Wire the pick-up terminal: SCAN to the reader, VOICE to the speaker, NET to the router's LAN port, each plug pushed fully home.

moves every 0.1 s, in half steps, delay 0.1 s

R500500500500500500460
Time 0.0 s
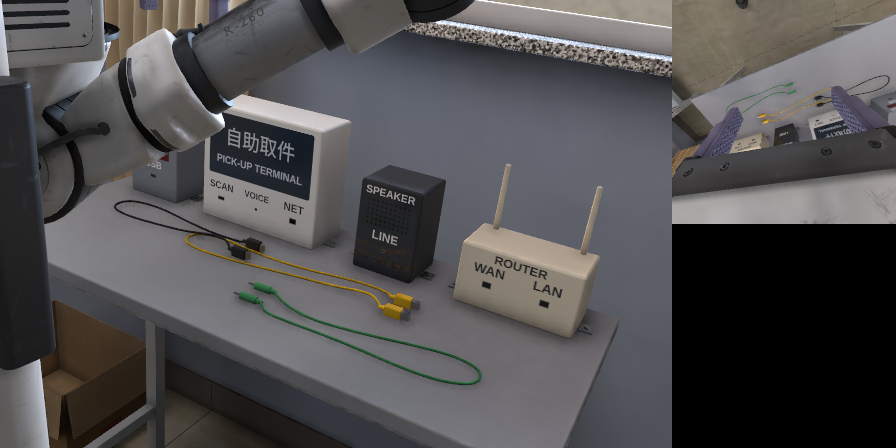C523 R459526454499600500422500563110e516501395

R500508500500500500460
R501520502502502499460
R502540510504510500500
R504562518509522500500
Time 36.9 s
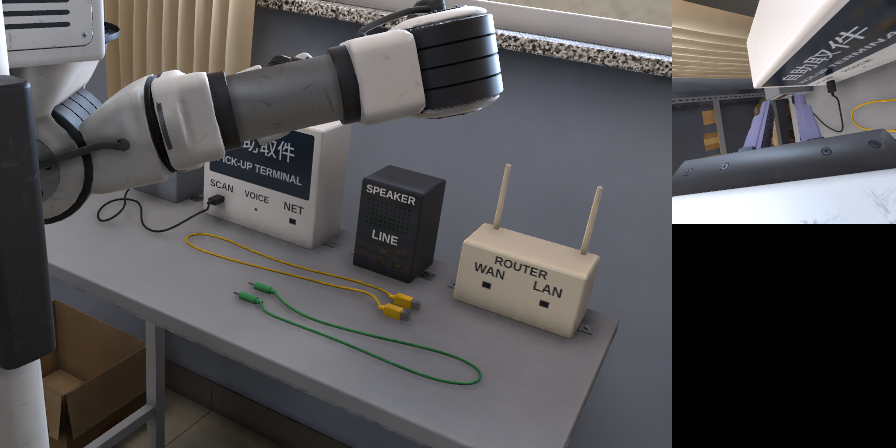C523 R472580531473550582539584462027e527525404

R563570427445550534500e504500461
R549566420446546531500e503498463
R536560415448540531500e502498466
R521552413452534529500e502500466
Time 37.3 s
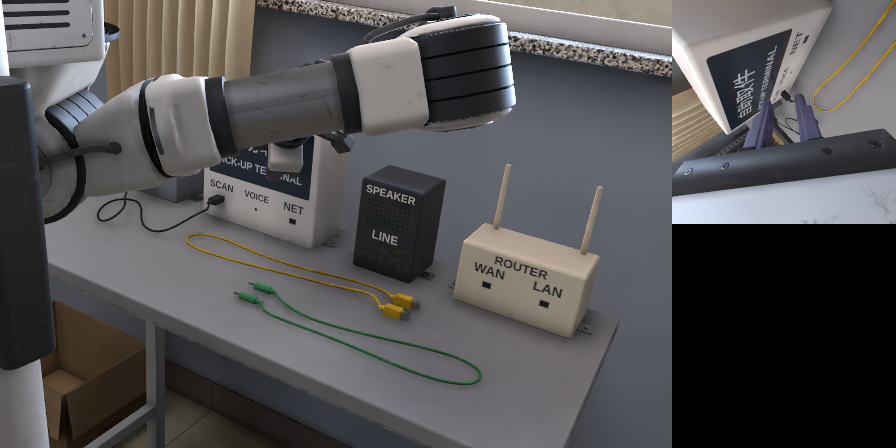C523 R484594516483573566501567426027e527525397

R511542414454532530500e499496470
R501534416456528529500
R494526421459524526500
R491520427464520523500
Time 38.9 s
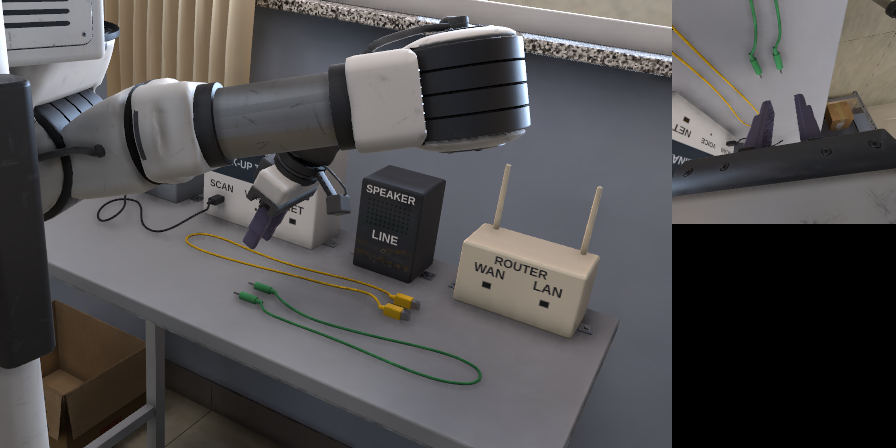C523 R480606479462590520453500412027e527527385

R500568500e508526516
R500560500
R500540500
R500520500
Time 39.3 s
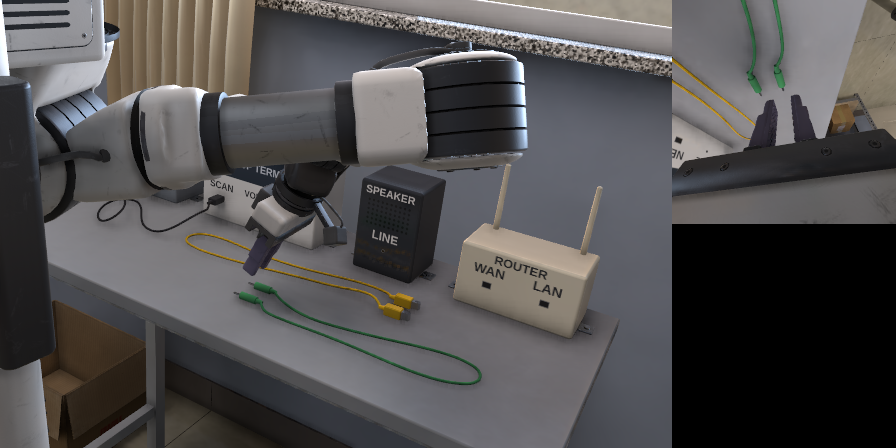C523 R480618479461590520453500412019e529532388

R500508500
R500502500
hold
hold
R495524504
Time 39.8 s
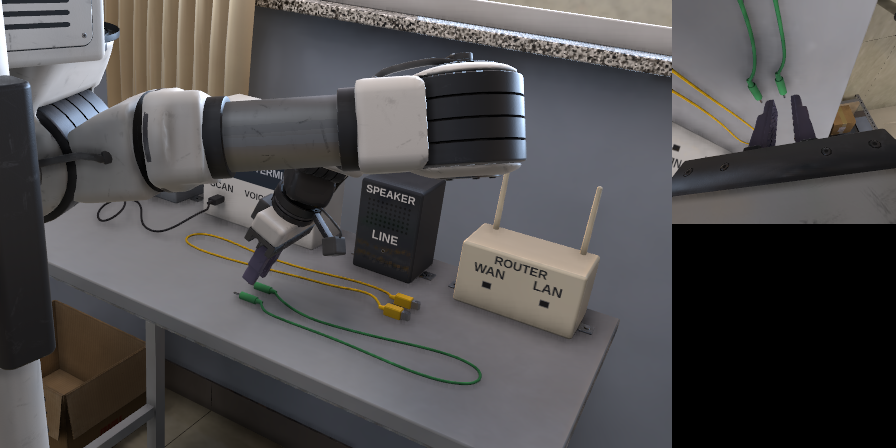C523 R480620479462590521453500412019e529533388

R493546508502502499500e504520522
R491550509e505522520
R495536504e503516512
R498524501e503512505
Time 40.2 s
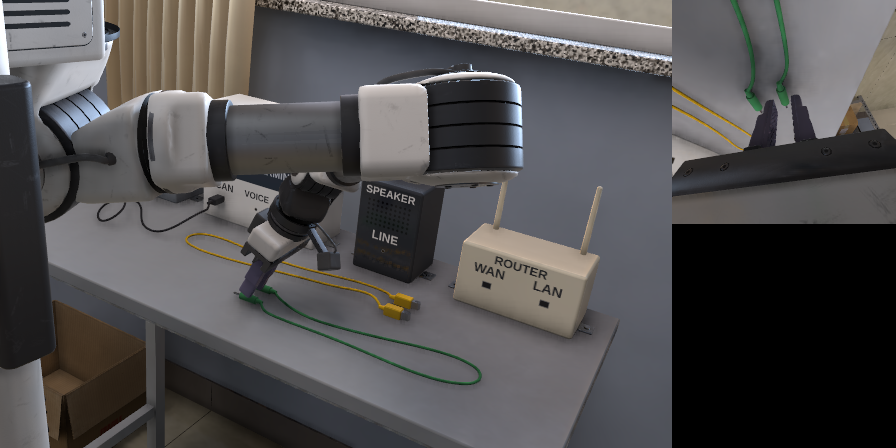C523 R478628481462590521452501412019e530537392

R500514500e501506506
Re500502504
hold
R500502500500500500481
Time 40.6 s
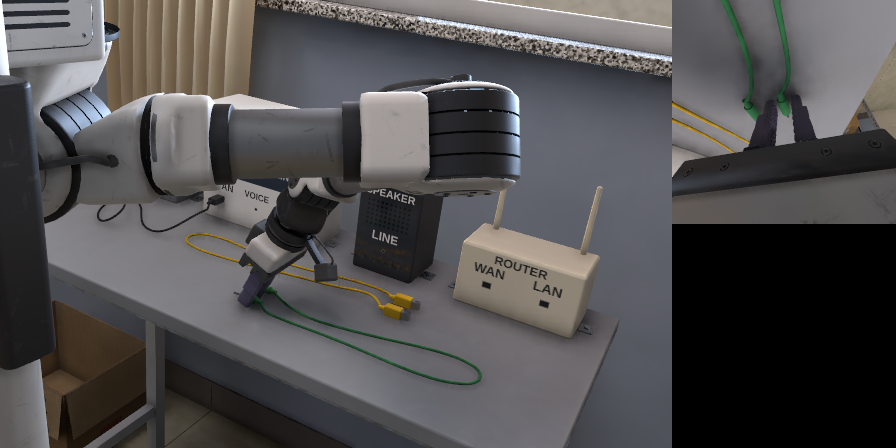C523 R478630480462590521452501412019e530538392

hold
hold
hold
hold
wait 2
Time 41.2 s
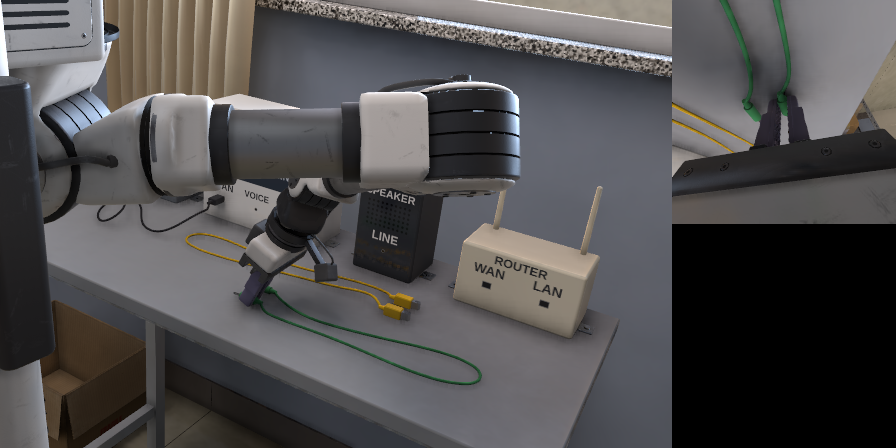C523 R478630480462590521452500412010e530538392

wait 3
R499496503
R499486503500502500500
R496470506500508500500
R495458509500516500500e494462496
R493452519500528500500
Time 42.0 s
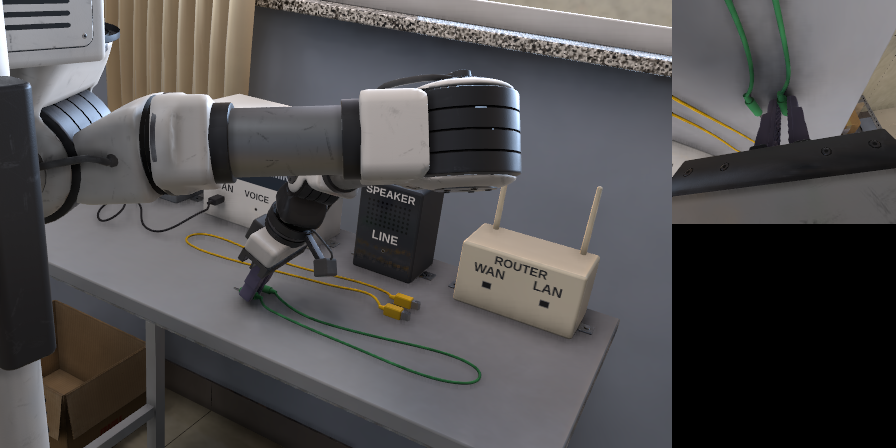C523 R478626481463590523449501414010e529534392

R490454527501536502500
R485460535501540502500
R484466541500542500500e490464531
R482472546500542500500e494482536
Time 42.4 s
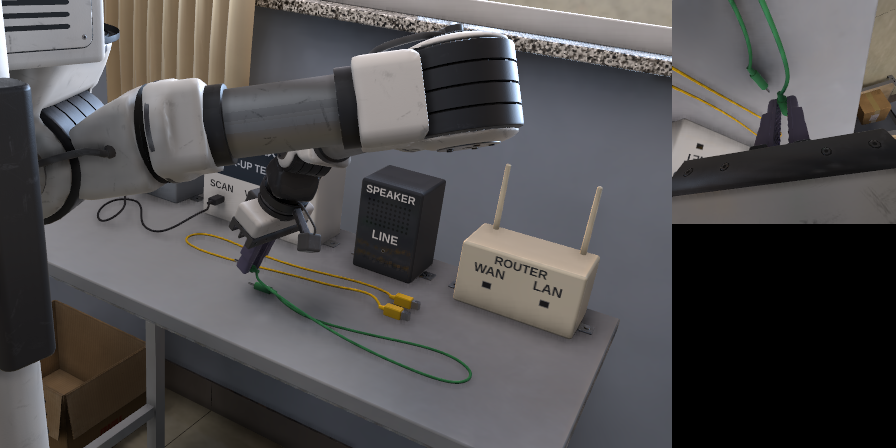C523 R476617487469590531429500429010e527525396

R482476548500542500500e494488540
R481482549500542500500e500508542
R481486550500542500500e498514549
R482492552501542502500e495510555
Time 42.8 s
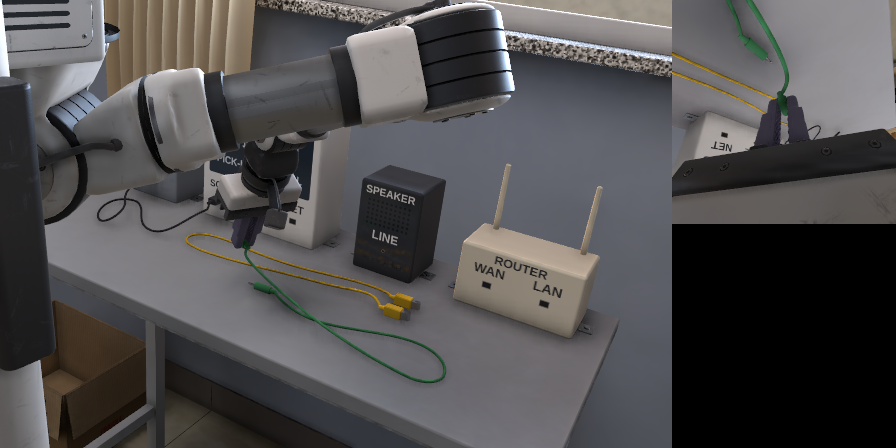C523 R472613498480590539410499456010e527525404

R483494554500542500500
R482496552500542500500
R484498551500542500500
R486504551500542500500
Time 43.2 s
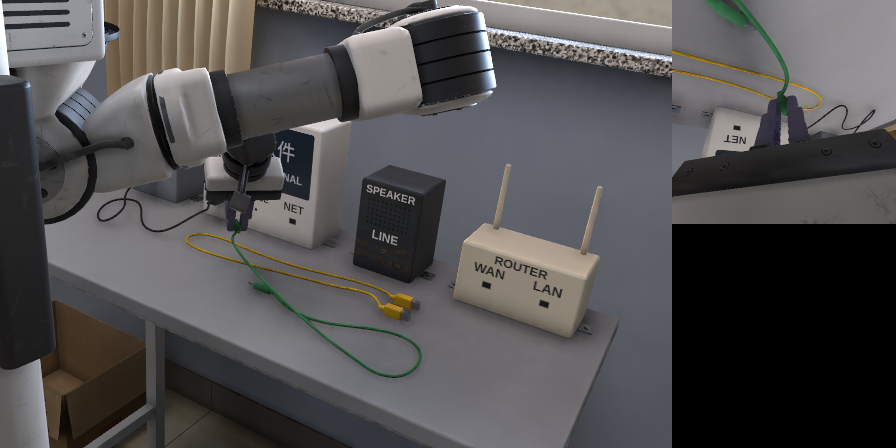C523 R469612507490590542402499480010e524526417

R485506553500542500500e478510572
R485508553500542500500e475510571
R487508552502542499500e473514570
R490512551502542499500e473520565
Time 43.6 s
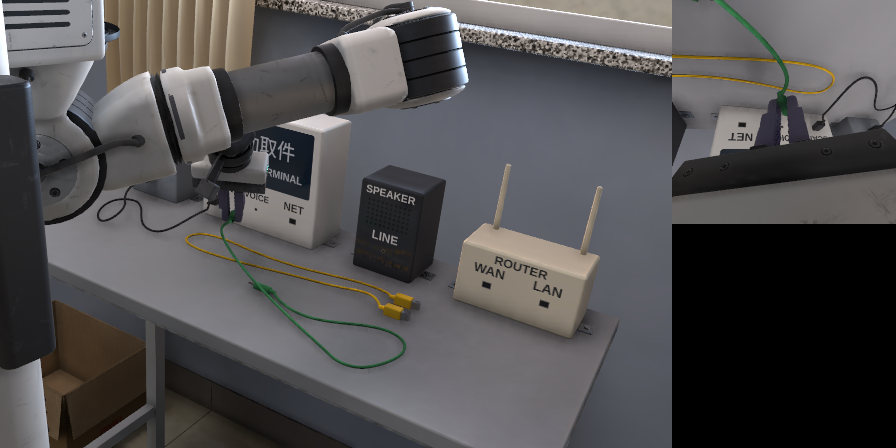C523 R466614518502591542400498509010e520528432

R492514550500540500500e468520565
R495518551500540500500e464518565
R496520548500540500500
R500522542500534500500
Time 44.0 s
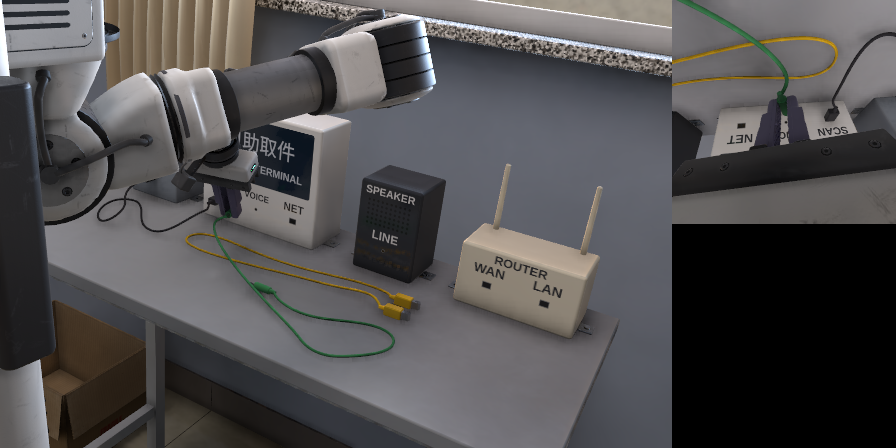C523 R465618530516591539409499540010e513532445

R503520536500524500500
R506516523500514500500
R504510514
R503506505
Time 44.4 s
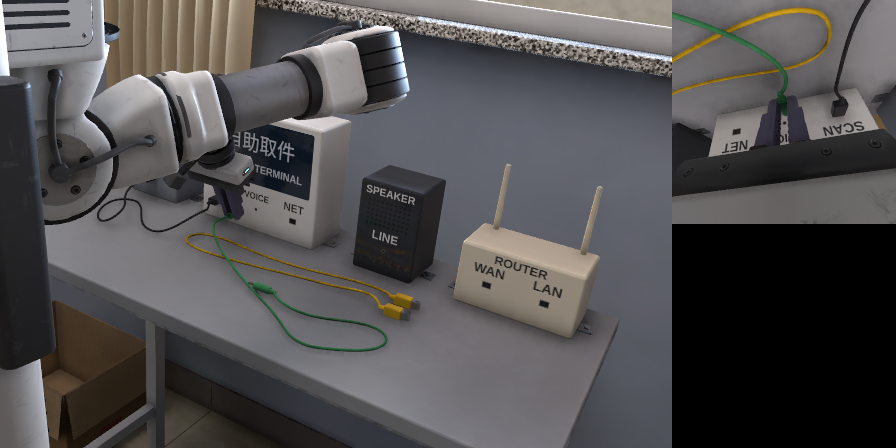C523 R466621534520591536414499551010e510536450

R502502504
hold
hold
hold
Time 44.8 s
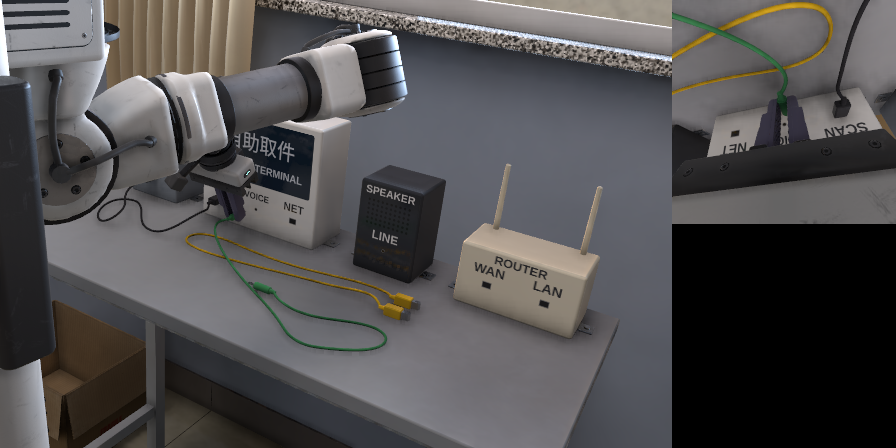C523 R466621535520591536414499551010e510537451

R512500501
R523498503
R523498507
R513500509
R505502511
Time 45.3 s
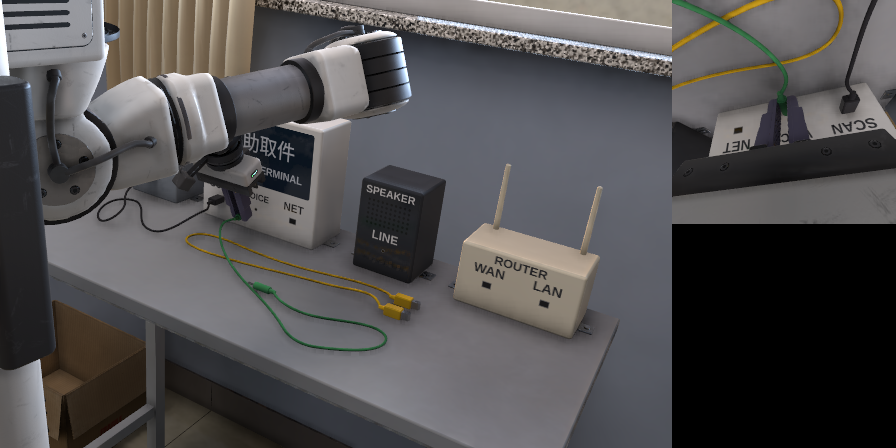C523 R469621536520591536414499551010e511537449

R503500507
R503500507
R505500506e495494504
R504500509
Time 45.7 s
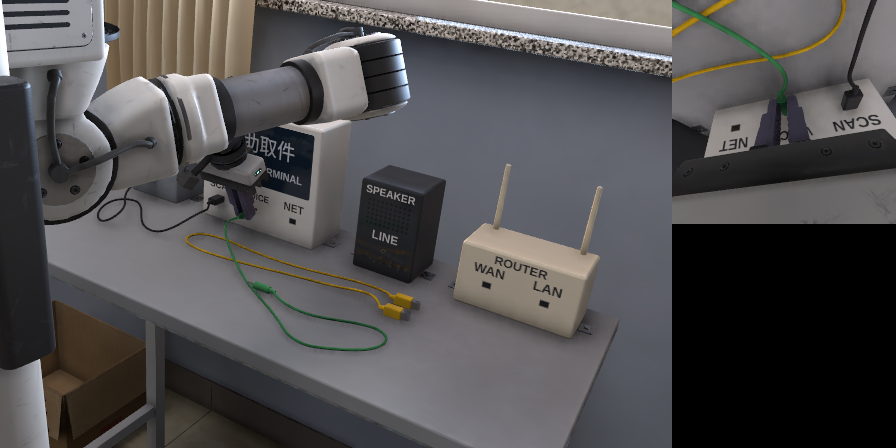C523 R470621538520591536414499551010e511537450

R504498509
R506500508
hold
R503500503502500499500
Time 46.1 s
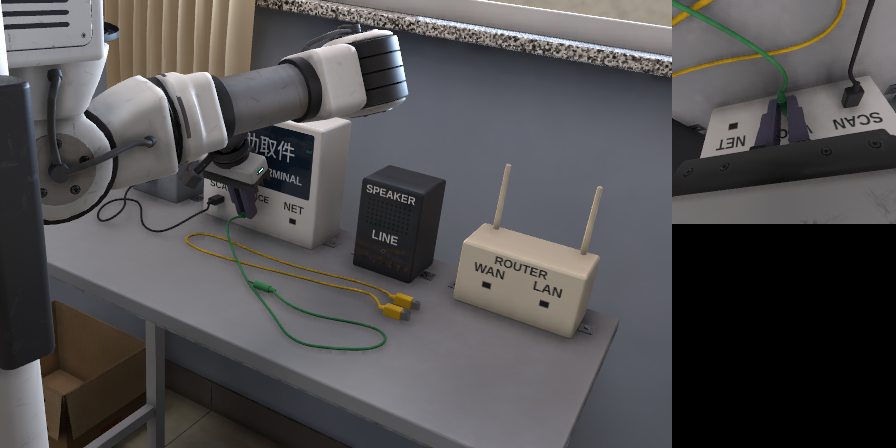C523 R471621539520591536414499551010e510537450

hold
hold
R507500510
R509500516
R511502519504500498500
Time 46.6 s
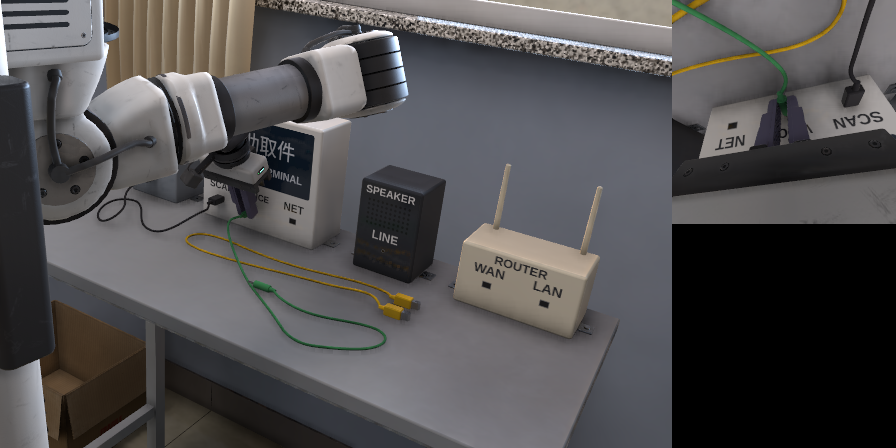C523 R471621540520591536414499551010e510537450

R511502519
R513504523
R515504522505500497500
R511504519
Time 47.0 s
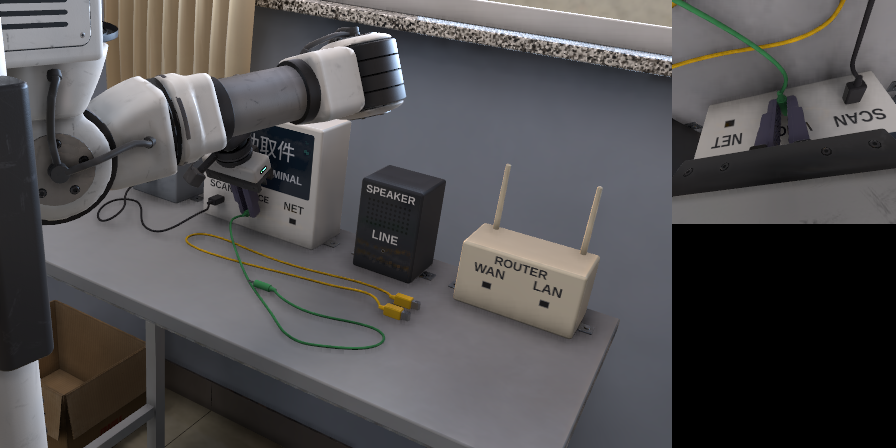C523 R472621541520591536414499551010e510538451

R510504517
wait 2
R507502510502500499500
R503500503
R500500500
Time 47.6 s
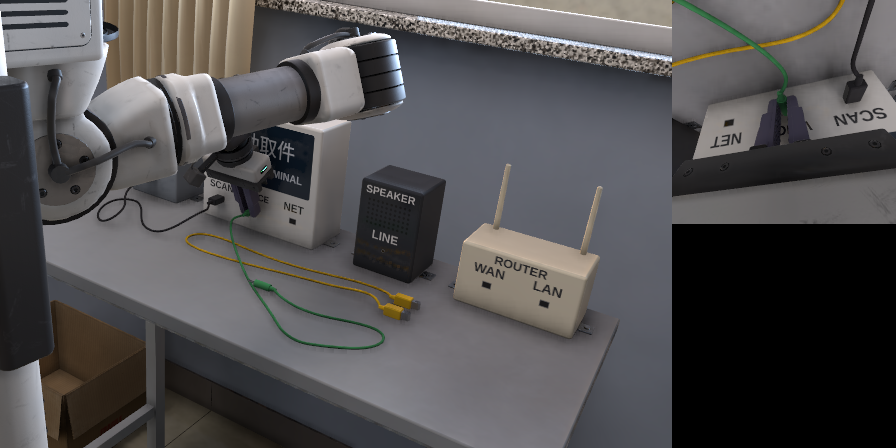C523 R472621541520591536414499550010e510538451

R498500496
R498500496500500500500
hold
hold
R498500496500500500511
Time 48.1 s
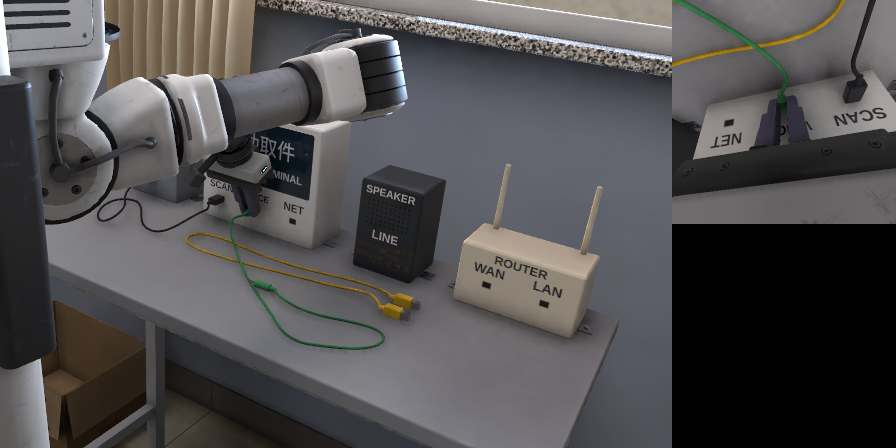C523 R472621541520591537414499550010e510538451

hold
hold
hold
hold
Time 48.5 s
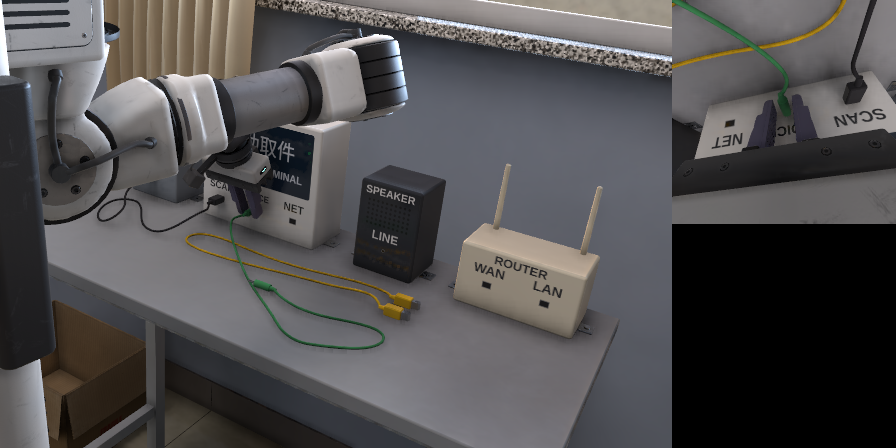C523 R472621540520591537414499550021e510538450

R499496498
R497490495e499486498
R498478486
R498472477500496500500
R499470470500486500500
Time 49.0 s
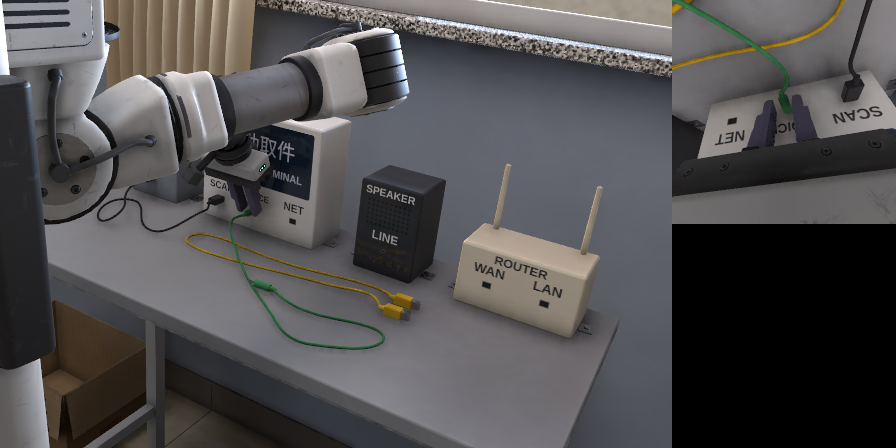C523 R471618538520591537413499550021e511534448

R502472466500474500497
R506474464500468500500
R507478462498464501500e528480447
R506482460498462501500e529480443
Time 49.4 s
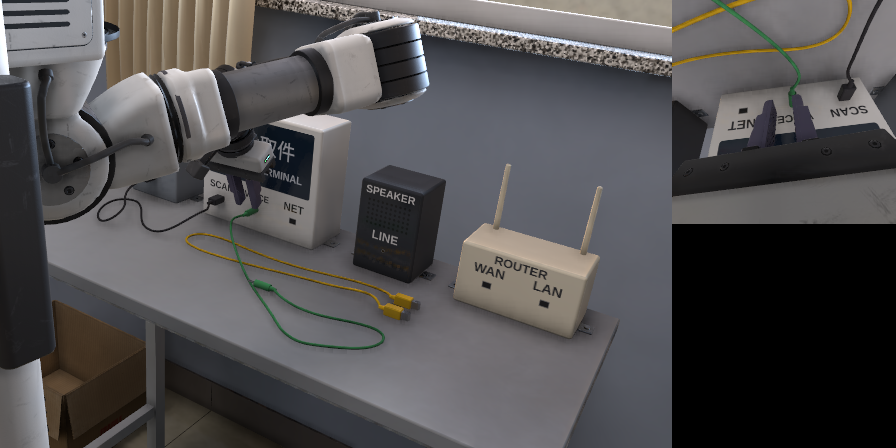C523 R472613532513591540406499534021e517531439

R509486458500460500500e526482442
R512490459500460500500
R512490459500462500500
R512492459500462500500
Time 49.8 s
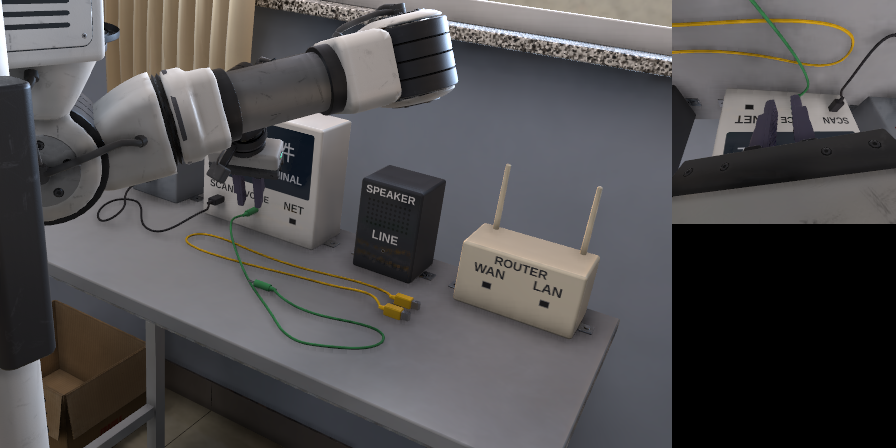C523 R474610523502590543400499507018e522528427

R511494457500462500500
R513498457500462500500e519498441
R513500457500460500500e517500441
R515502456498460501500e514504445
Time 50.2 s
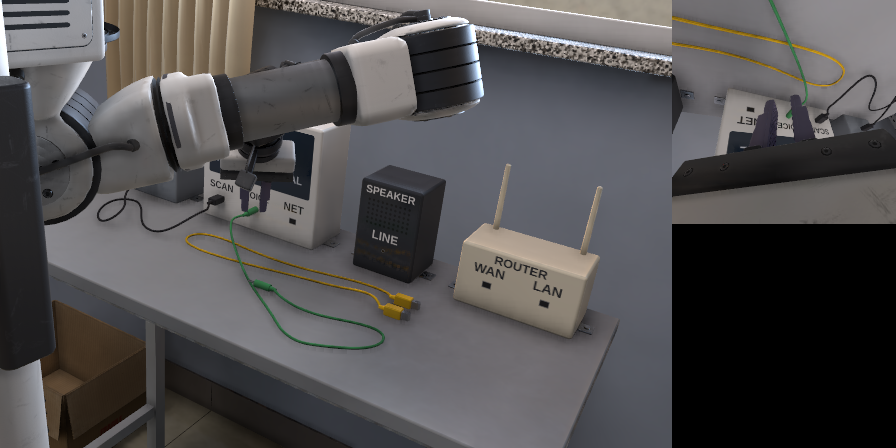C523 R476608515491590542402499480018e526528415

R515502456498462501500
R514504458500462500500
R514506458500460500500
R516510458500460500500
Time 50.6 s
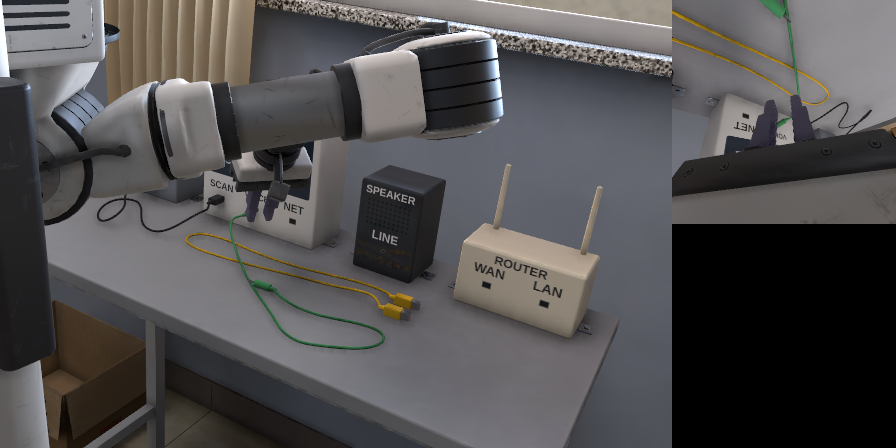C523 R479609506480590539411499454018e528531404

R516512458500460500500e508524456
R516516458500462500500
R515520460500462500500
R514526463500460500500
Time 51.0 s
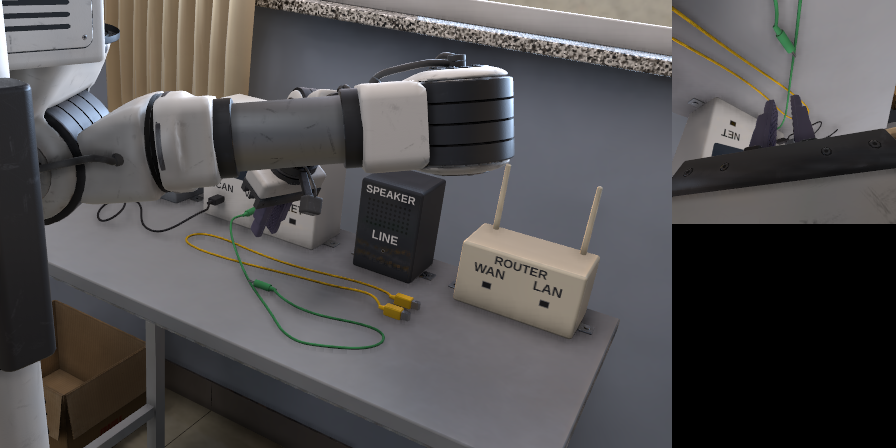C523 R482611497470590532427500432018e530538395

R512530468500460500500
R511532475500464500500e502528495
R505530482499470498500e501520506
R502522490499482498500
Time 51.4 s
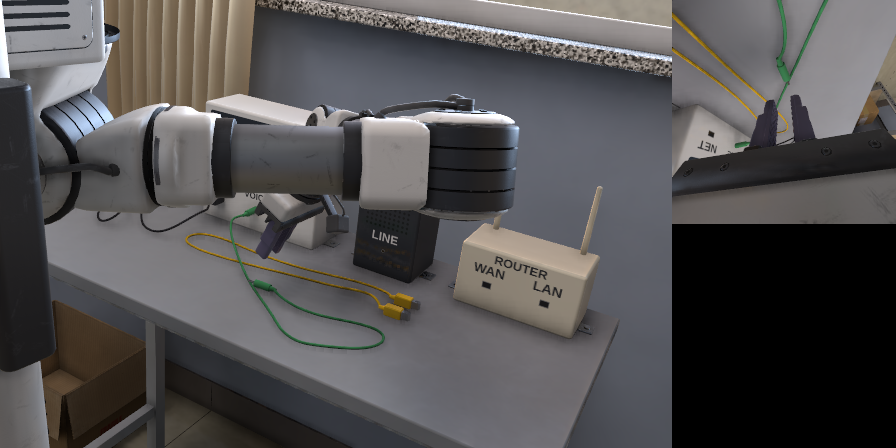C523 R484617491463590524447501415018e530544393

R501514497
R502508499
R500504500500500500500
hold
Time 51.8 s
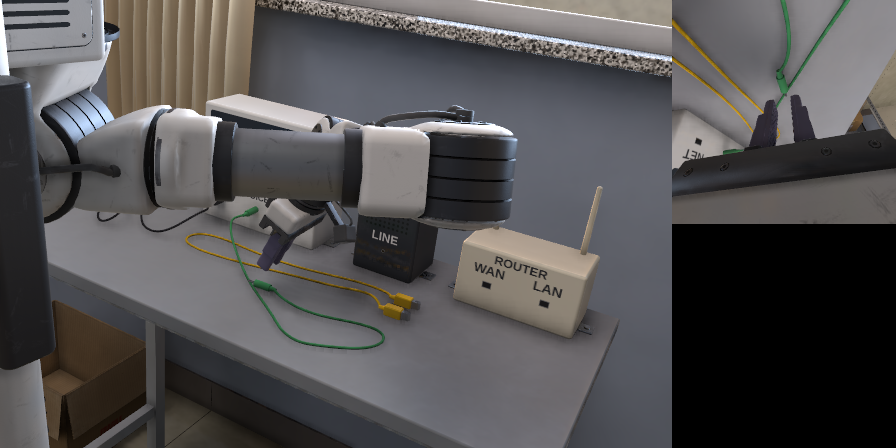C523 R484620490462590522451501413018e530546394

hold
R496522502
R493544503
R493550503
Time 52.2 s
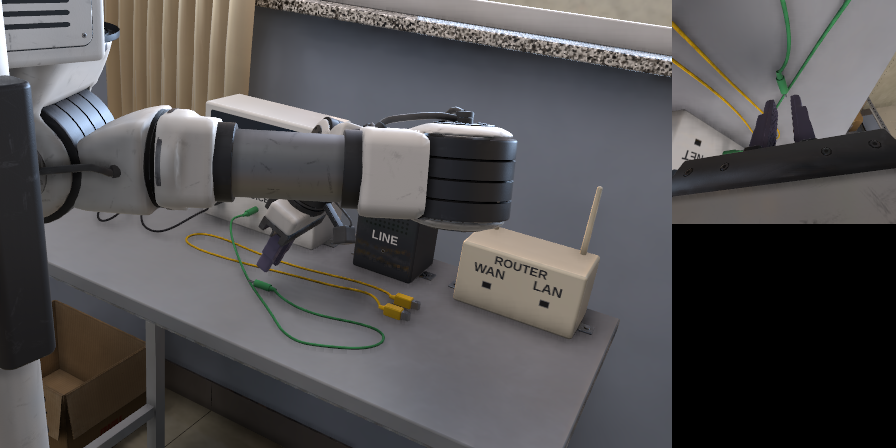C523 R483624491462590522451500413018e530548395

R497538503e500512513
R496524502
R498514501
hold
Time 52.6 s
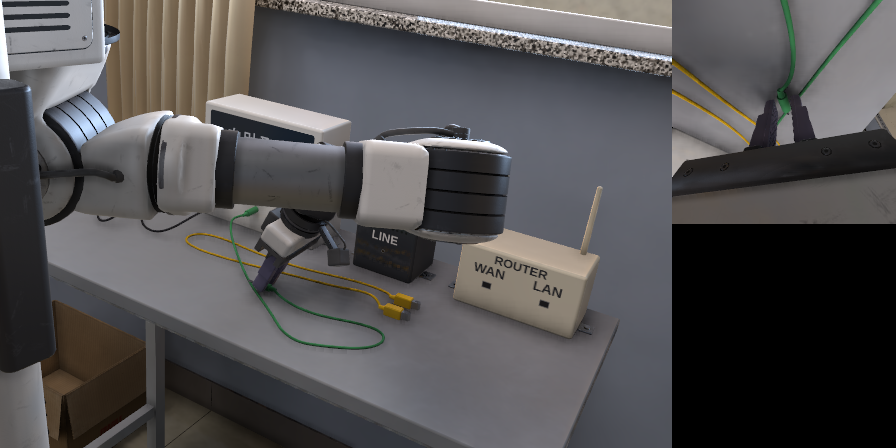C523 R482630491462590522451500413018e530550396

hold
R500502500500500500482
hold
R500504500
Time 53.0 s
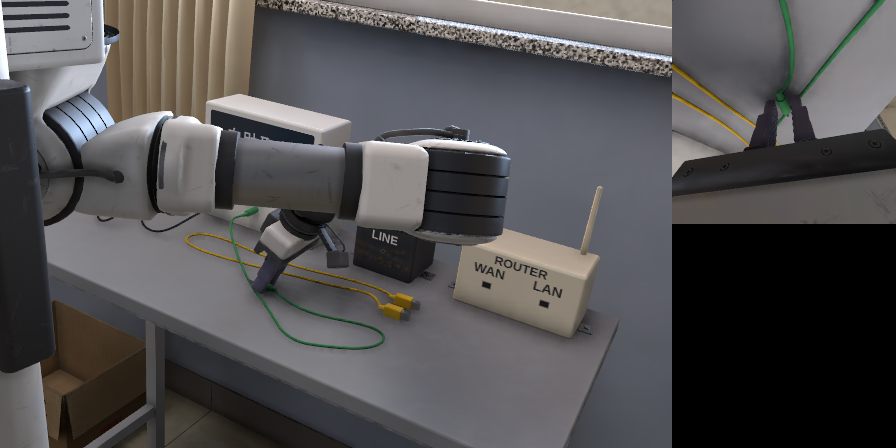C523 R482630491462590522451500413017e530551396

hold
hold
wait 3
R501498502
R501490502
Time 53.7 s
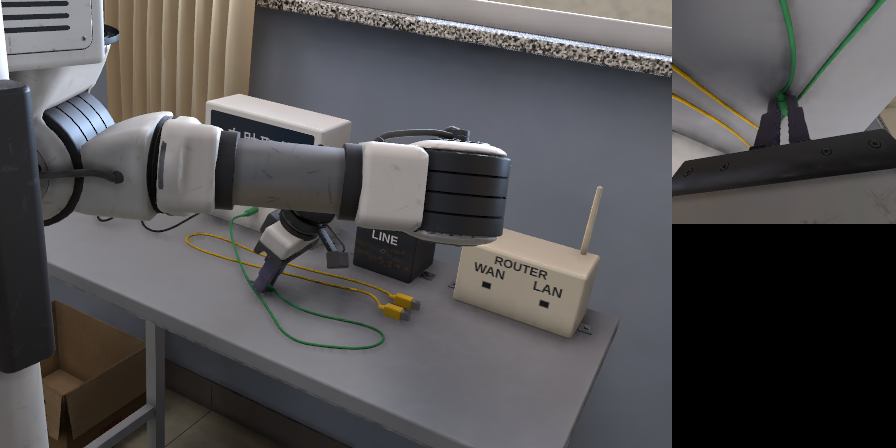C523 R482630491462590522451500413011e530551396

R503478501500508500500
R504466500500516500500
R507460501500528500500
R512460503500536500500
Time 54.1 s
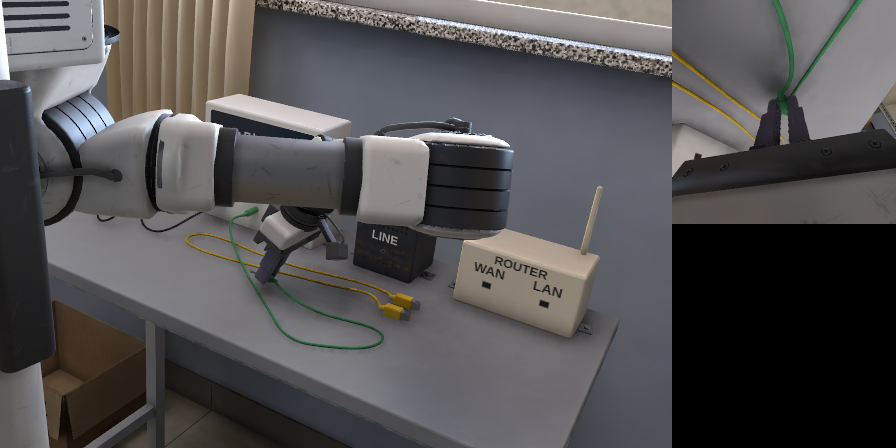C523 R483624491465590525442500418011e530547394

R518462505500540500500e498458477
R524464504500542500500e496458482
R528466504500542500500e496460478
R531470505500540500500e495466485
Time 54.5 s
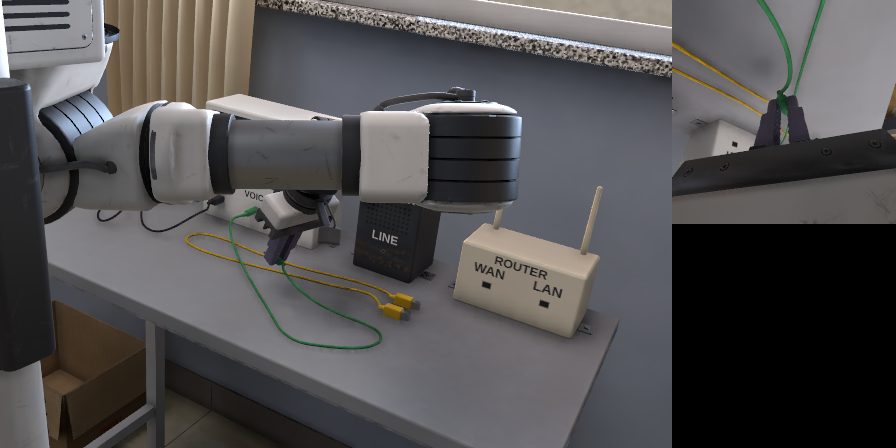C523 R489616492474590535419500441011e530539389

R536478506500540500500e495470485
R541480508500542500500e494470487
R543486507501542502500e494472487
R541490508500540500500e496480495
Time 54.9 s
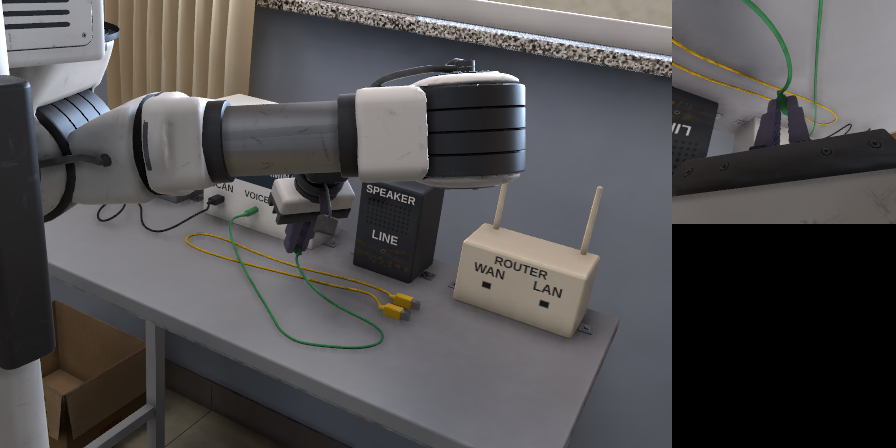C523 R496612493483590540407499463011e529533387

R544496508500540500500e497480497
R544500510500542500500
R544502510500542500500
R544504510500542500500
